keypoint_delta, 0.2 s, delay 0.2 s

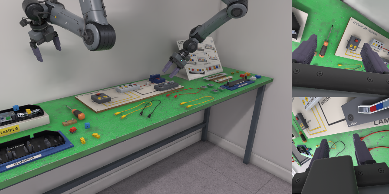R 140 396 1387, -62 76 -20, 70 65 32, 54. L -437 222 1082, 3 91 40, 57 -35 75, 94. Base. Camera 1320, 1 37 93, 100 -2 0

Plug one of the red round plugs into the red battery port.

R515522503494499514508491445 L500500500
